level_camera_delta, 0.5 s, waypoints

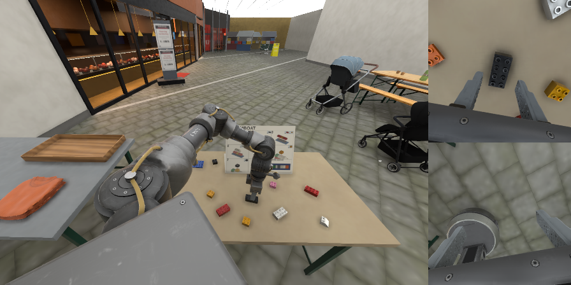R 584 534 -179, 0 100 0, 55 0 -83, 110. L 197 634 437, 0 100 0, -25 0 -97, 52. Base. Head 56 36. Camera 696, 0 59 81, 100 0 0

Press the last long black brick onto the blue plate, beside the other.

R500500500 L502526500500499500500 B500500500
